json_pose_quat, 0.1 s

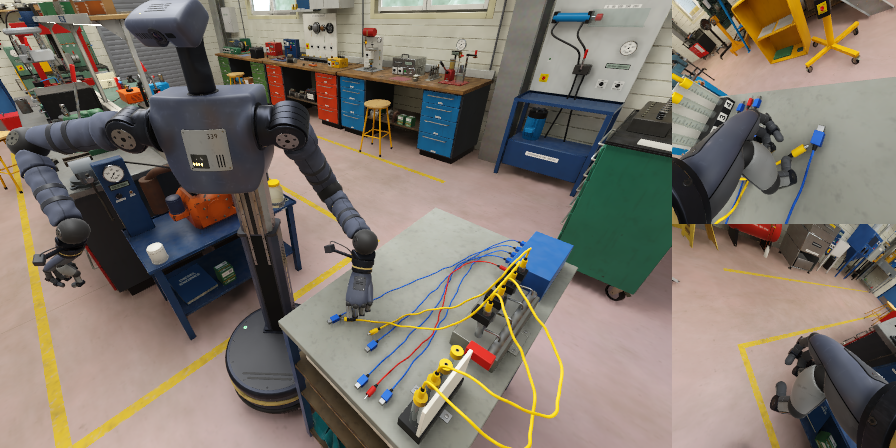R 291 -481 121, 11 3 -99, -4 -100 -4, 17, tips 17 25 106, 17 69 108, 6 43 74, -10 40 66, -21 40 59. L 304 393 45, -7 -8 -99, -99 10 6, 13, tips 17 -27 106, 17 -67 108, 6 -43 75, -10 -40 66, -21 -39 59. Base. Camera 901 412 807, -81 -7 -59, -6 100 -4
{"right": {"position": [0.291, -0.481, 0.121], "rotation": [0.018, -0.998, 0.021, -0.055], "gripper": 0.017, "thumb": [0.017, 0.025, 0.106], "index": [0.017, 0.069, 0.108], "middle": [0.006, 0.043, 0.074], "ring": [-0.010, 0.040, 0.066], "little": [-0.021, 0.040, 0.059]}, "left": {"position": [0.304, 0.393, 0.045], "rotation": [0.052, 0.672, -0.739, 0.006], "gripper": 0.013, "thumb": [0.017, -0.027, 0.106], "index": [0.017, -0.067, 0.108], "middle": [0.006, -0.043, 0.075], "ring": [-0.010, -0.040, 0.066], "little": [-0.021, -0.039, 0.059]}, "base": [0.000, 0.000, 0.000]}

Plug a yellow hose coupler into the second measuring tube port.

{"right": {"index": [0.017, 0.070, 0.108], "middle": [0.006, 0.044, 0.074], "little": [-0.021, 0.039, 0.059]}, "left": {"position": [0.303, 0.393, 0.036], "rotation": [0.058, 0.676, -0.734, 0.007], "middle": [0.006, -0.043, 0.074], "little": [-0.021, -0.039, 0.058]}}
